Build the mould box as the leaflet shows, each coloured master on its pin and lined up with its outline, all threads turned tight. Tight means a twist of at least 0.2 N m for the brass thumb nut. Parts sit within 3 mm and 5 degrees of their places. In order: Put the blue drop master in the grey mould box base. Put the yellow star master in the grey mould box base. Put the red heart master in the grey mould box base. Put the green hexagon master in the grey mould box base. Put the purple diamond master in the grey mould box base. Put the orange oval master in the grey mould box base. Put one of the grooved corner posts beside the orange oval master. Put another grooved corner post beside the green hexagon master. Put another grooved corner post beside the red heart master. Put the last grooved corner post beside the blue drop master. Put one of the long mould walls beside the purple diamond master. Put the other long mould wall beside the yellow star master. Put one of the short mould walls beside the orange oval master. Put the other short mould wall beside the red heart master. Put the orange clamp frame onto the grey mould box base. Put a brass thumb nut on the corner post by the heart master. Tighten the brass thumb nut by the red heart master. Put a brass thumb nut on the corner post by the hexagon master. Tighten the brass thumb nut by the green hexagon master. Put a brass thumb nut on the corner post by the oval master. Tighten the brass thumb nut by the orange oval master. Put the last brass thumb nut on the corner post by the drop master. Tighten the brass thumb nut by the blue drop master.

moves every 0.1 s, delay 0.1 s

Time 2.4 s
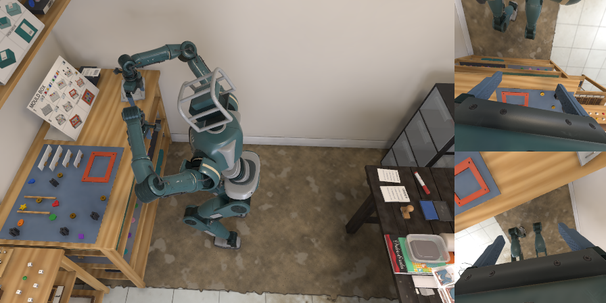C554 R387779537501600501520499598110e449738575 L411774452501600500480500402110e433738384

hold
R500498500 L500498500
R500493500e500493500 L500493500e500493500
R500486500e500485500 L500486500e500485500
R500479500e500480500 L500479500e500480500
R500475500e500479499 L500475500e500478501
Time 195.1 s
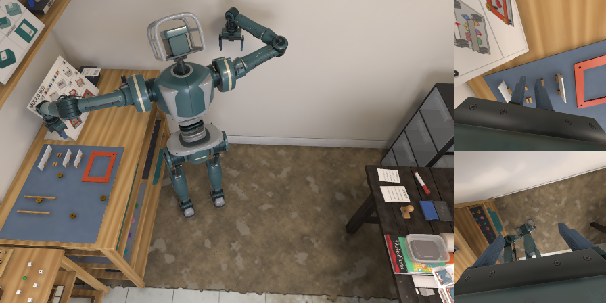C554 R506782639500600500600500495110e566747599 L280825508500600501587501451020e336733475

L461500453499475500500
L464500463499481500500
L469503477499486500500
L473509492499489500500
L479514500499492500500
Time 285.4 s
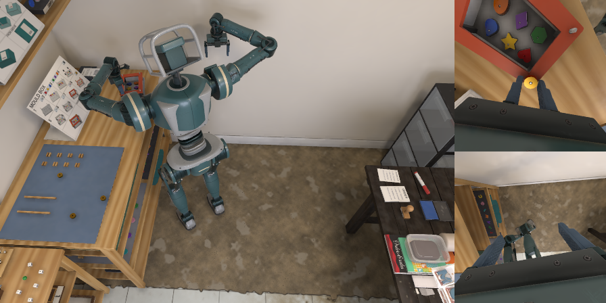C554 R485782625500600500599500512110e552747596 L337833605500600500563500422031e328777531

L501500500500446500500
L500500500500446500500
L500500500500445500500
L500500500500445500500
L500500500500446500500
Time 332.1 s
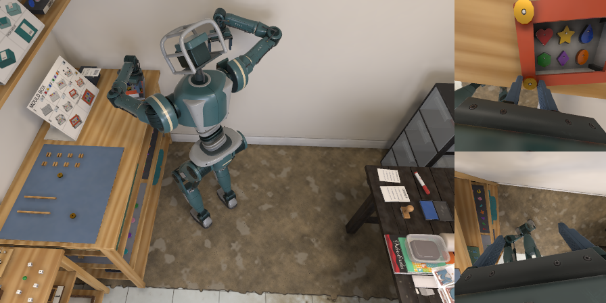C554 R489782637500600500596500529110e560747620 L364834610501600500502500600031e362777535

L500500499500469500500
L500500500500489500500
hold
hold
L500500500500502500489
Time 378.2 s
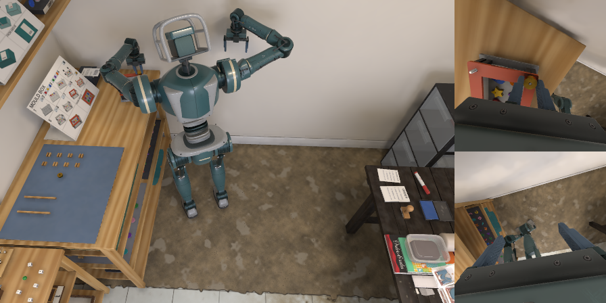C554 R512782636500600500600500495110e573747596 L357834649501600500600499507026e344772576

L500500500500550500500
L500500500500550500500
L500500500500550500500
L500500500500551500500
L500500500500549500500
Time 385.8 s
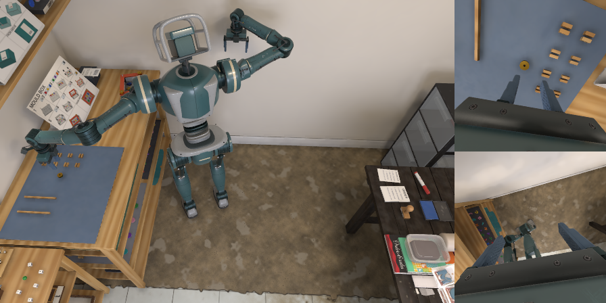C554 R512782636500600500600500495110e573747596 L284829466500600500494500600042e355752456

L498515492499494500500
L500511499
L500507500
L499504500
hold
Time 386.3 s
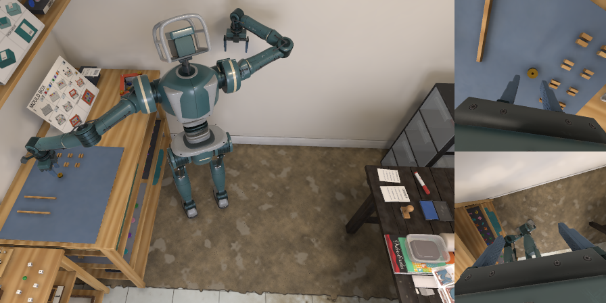C554 R512782636500600500600500495110e573747596 L283835462500600500486500599042e353756457

hold
hold
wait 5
L499511502500504500500
L499521504500508500500
L498523504500506501500
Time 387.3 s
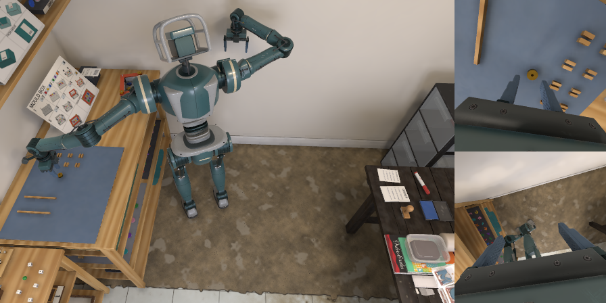C554 R512782636500600500600500495110e573747596 L283839463500600500490500599042e352757457

L499521501
L500515500500501500500
L500509500
hold
L500501500
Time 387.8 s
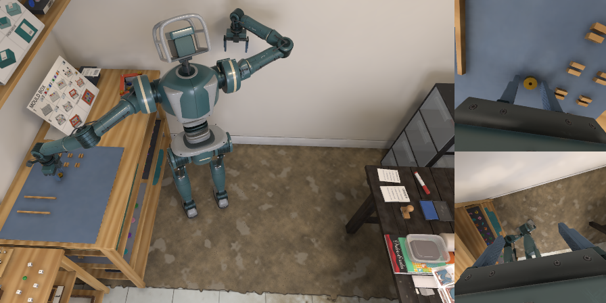C554 R512782636500600500600500495110e573747596 L282847464500600500494500600042e350761459

hold
hold
L499500500500500500460
L500500500500500500460
L500500500500500500464
hold
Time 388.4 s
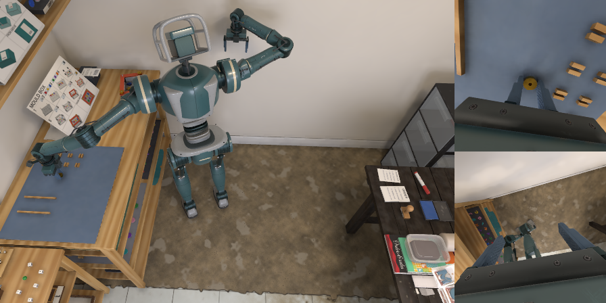C554 R512782636500600500600500495110e573747596 L282848464500600500494500600026e350761459

hold
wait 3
L500488501
L501473502500499500500e507489495
L503459507500497500500e511481493
L505450517500495500500e510476494
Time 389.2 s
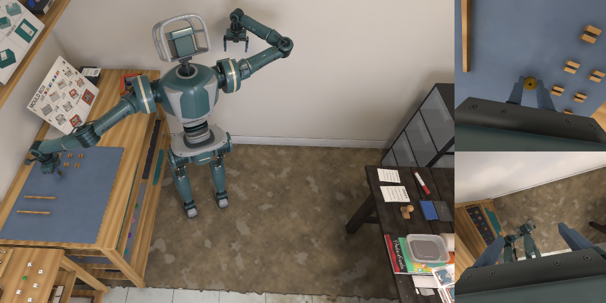C554 R512782636500600500600500495110e573746596 L282842464500600500494500600025e351759458

L509455535501493499500e508476497
L513467549501492499500e504480500
L516483559500492500500e499486503
L517494563500492500500e492493507
L516499565501492499500e485499511
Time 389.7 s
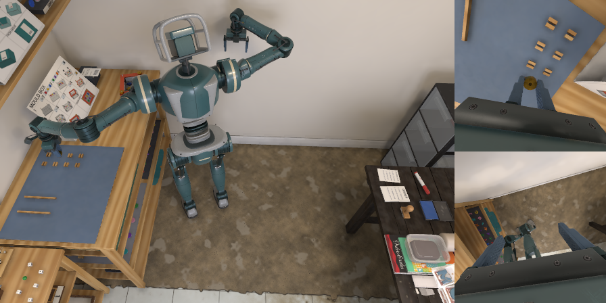C554 R512782636500600500600500495110e573746596 L288822485500600500481500598025e355747457

L517500564501491499500e482500514
L517501564501490500500e479502517
L517500564501490500500
L517500565501490500500
L517501564500490500500
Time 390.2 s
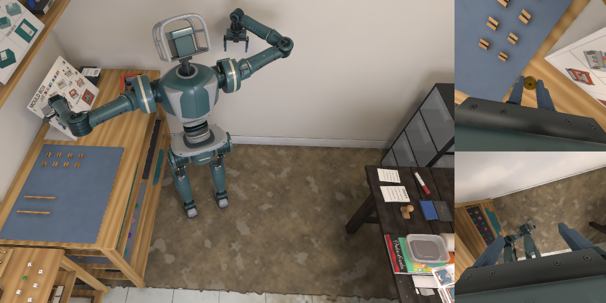C554 R512782636500600500600500495110e573746596 L297821520500600500465500594025e344747465

L517500564500490500500
L517500564500489500500
L518500564501489500500
L518500564501490500500
L517500564500490499500
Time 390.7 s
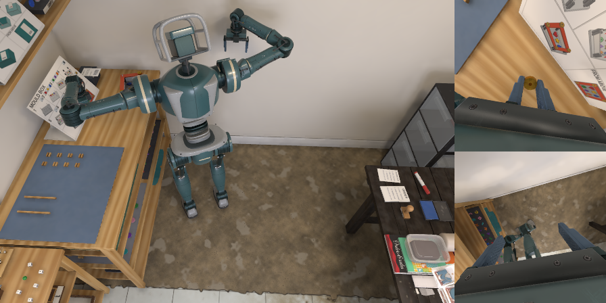C554 R512782636500600500600500495110e573746596 L307821556500600500447500585025e328754485

L517500564500489499500
L518500564500490500500
L518499564500491501500e493514559
L517499564501491501500e499512561
L517499564501491500500e504510560
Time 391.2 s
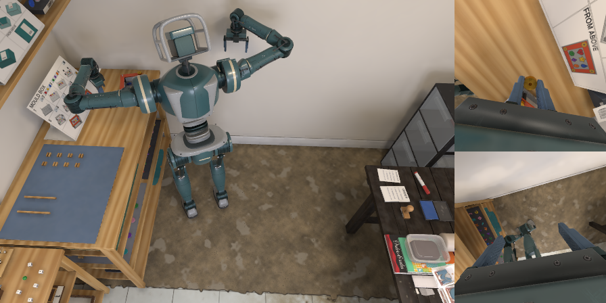C554 R512782636500600500600500495110e573747596 L316822591501600499432501573025e320765517

L519502562500491500500e510509562
L518500563500492500500
L518501563501493500500
L517503561501494500500
L514507551500495501500
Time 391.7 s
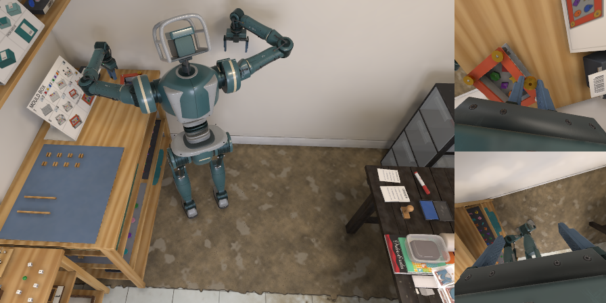C554 R512782636500600500600500495110e573747596 L326821626502600500421502561025e327769552

L511511539501496501500
L505514522
L501515508
L500512501500500500500
L500508499
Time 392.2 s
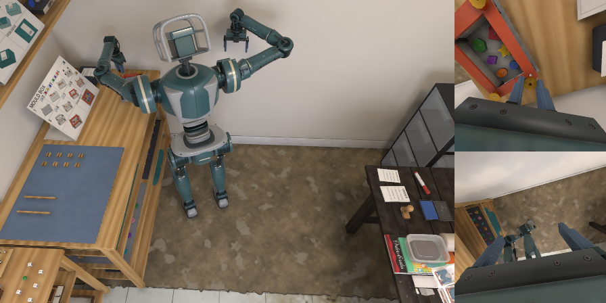C554 R512782636500600500600500495110e573747596 L330827644501600500417501556025e338771570

hold
L499501500
hold
hold
hold
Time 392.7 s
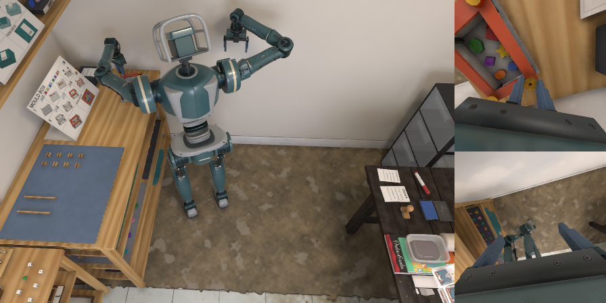C554 R512782636500600500600500494110e573747596 L330829644501600500417501556025e339772570

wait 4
L500501500
L500502501
L500504501
L500505501
L500505500
L500506500
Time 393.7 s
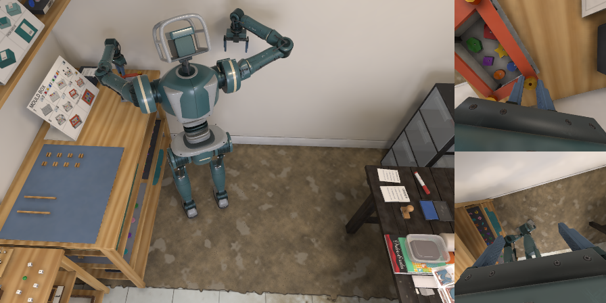C554 R512782636500600500600500495110e573747596 L330831645501600500417501556025e339773570

L500506500
L500505500
L500504500
hold
hold
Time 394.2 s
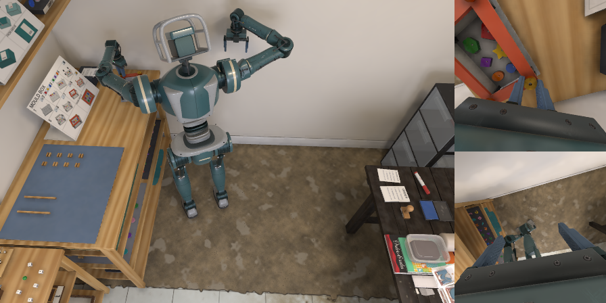C554 R512782636500600500600500495110e573747596 L330833645501600500417501556024e340774571

L500500500
hold
hold
hold
L500501500501522500508
L500502500501543500500
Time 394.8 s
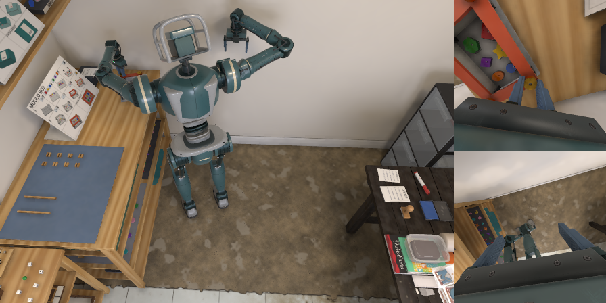C554 R512782636500600500600500495110e573747596 L330833645501600500420501560024e340774571

L500502500500550500500
L500502500500551500500
L500502500500551500500
L500502500500551500500
L500502501500552500500
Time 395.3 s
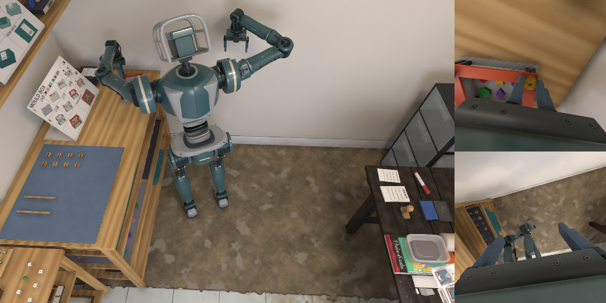C554 R512782636500600500600500495110e573747596 L330834644501600500503500600025e339773570

L500501501500552500500
L500501501501551500500
L500501501501551500500
L500501501500551500500
L500501501500551500500
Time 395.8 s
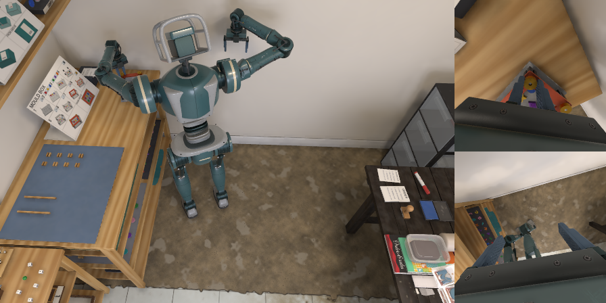C554 R512782636500600500600500495110e573747596 L330834644501600500585499553025e339772570

L500501501501551500500
L500501501501551499500
L500501501500551499500
L500501501500551500500
L500501501501551500500
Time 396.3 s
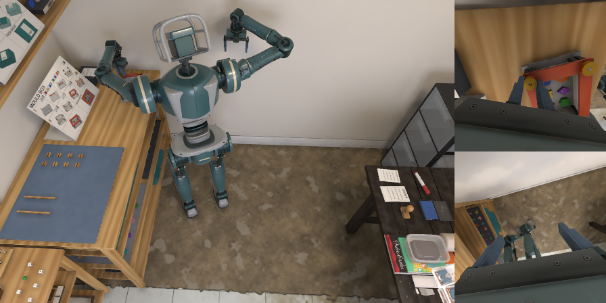C554 R512782636500600500600500495110e573747596 L330834644501600500592499460025e339772570

L501501501501551500500
L501501501500551500500
L501501501500551500500
L501501501500551500500
L501501501500551500500
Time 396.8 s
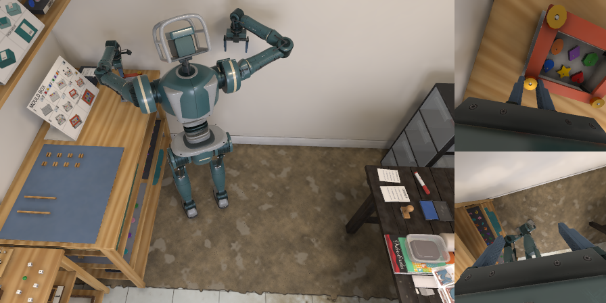C554 R512782636500600500600500495110e573747596 L330834644501600501519500402025e339771570

L501501501500551500500
L501501501500551500500
L501501501500551500500
L501501501500552500500
L501500500500551500500
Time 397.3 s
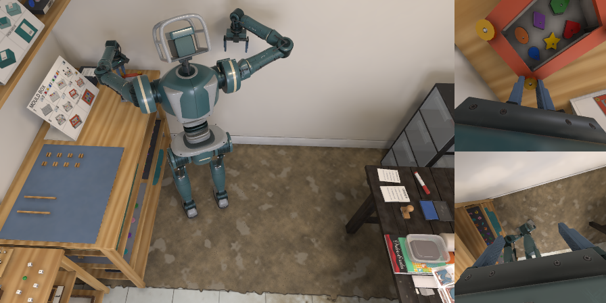C554 R512782636500600500600500495110e573747596 L330834645501600501429501429025e339771570

L501501500500547500510
L501501500500529500506
L500500500500505500500
L499500500500477500500
L500500500500455500500
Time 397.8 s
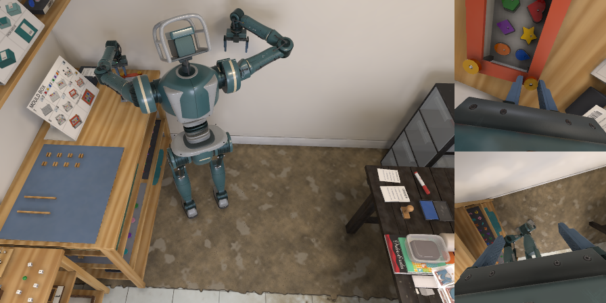C554 R512782636500600500600500494110e573747596 L330834645501600501405501469031e339771570

L500500500500447500500
L500500500500446500500
L500500500500445499500
L500500500500445499500
L500500500500446500500
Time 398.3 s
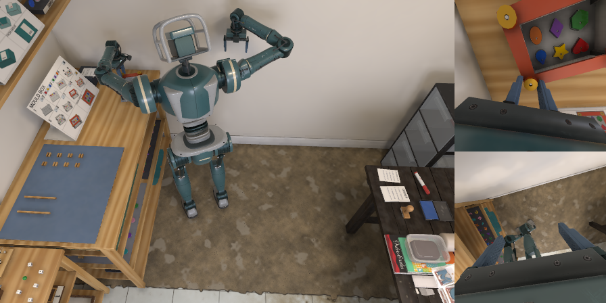C554 R512782636500600500600500495110e573747596 L330834645501600501475501403031e339771570

L500500500500446500500
L500500500500446500500
L500500500499446500500
L500500500500445500500
L500500500500445500500
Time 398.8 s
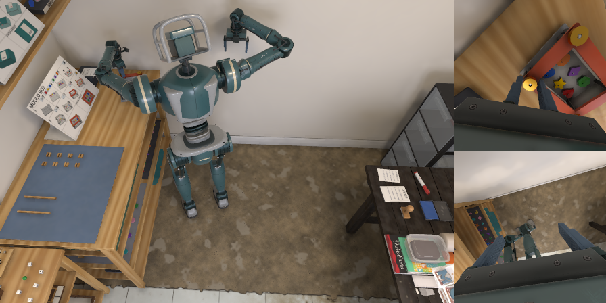C554 R512782636500600500600500495110e573747596 L330834645501600500571499429031e339772571

L500500500500446500500
L500500500500446500500
L500500500500446500500
L500500500500445500500
L500500500500445500500
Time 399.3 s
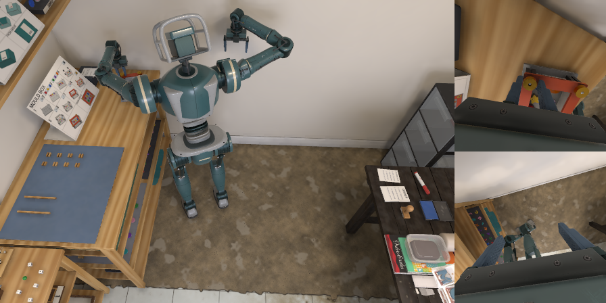C554 R512782636500600500600500495110e573747596 L330834645501600501597499525031e339772570

L500500500500446500500
L500500500500446500500
L500500500499446500500
L500501500499446500500
L501501500500446500500
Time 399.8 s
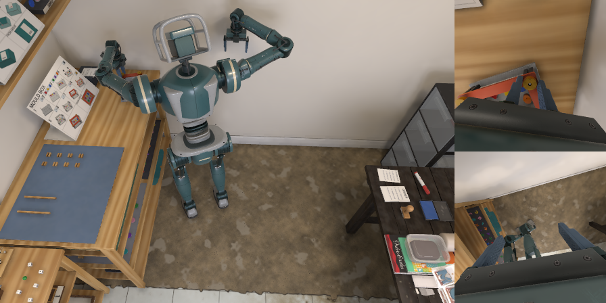C554 R512782636500600500600500495110e573747596 L330834645501600500527500596031e339773570

L501500500500445500500
L500499500500445500500
L500500500500446500500
L500500500500446500500
L500500500500446500500
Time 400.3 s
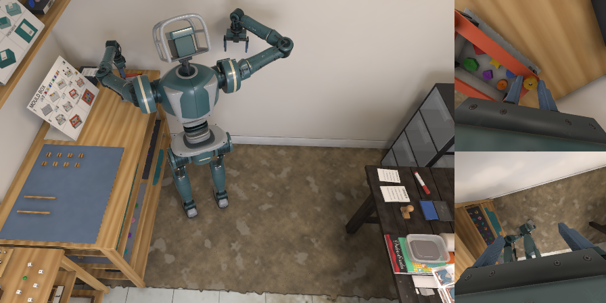C554 R512782636500600500600500495110e573747596 L330834645501600501431500572031e339774570

L500500500500449500500
L500501500500468500500
hold
L500500500
hold
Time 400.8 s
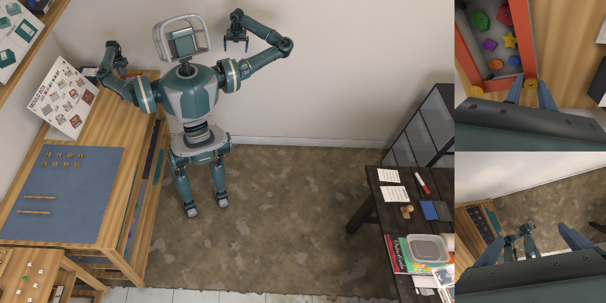C554 R512782636500600500600500495110e573747596 L330834645501600501402501522031e340775570

L500499500500500500492
L500500500500501500500
L500500500500506500500
L501500500500525500500
L501500500500544500500
L501500500500553500497
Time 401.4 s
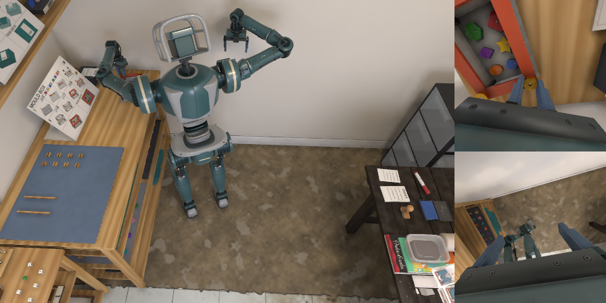C554 R512782636500600500600500495110e573747596 L330834645501600501411500546025e339775570

L501500500500554500500
L501500500500554500500
L500500500500555500500
L500500500500555500500
L500500500500554500500
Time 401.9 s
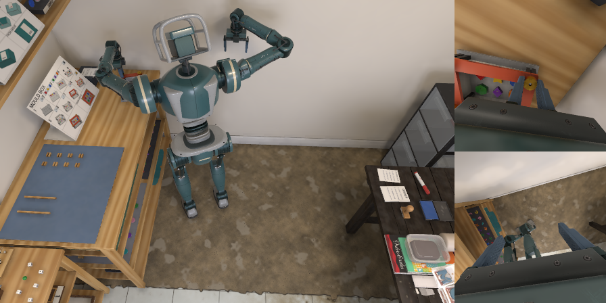C554 R512782636500600500600500495110e573747596 L330834644501600501494499600024e339774570

L500500501500554500500
L500500501500555500500
L500500501500555500500
L500500501500554500500
L500499501501554500500
